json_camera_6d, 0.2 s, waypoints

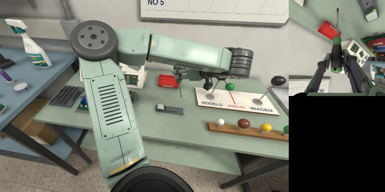R 162 -110 569, -36 -10 93, -81 53 -25, 33. Base. Head 9 46. Camera 530, 0 -70 -72
{"arm": {"position": [0.162, -0.110, 0.569], "rotation": [0.468, 0.840, 0.273, -0.808, 0.532, -0.253], "gripper": 0.033}, "base": [0.000, 0.000, 0.000], "head": [0.151, 0.800]}

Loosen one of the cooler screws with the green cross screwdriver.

{"arm": {"position": [0.147, -0.123, 0.573], "rotation": [0.309, 0.875, 0.372, -0.842, 0.434, -0.322], "gripper": 0.001}, "base": [0.000, 0.000, 0.000], "head": [0.151, 0.799]}
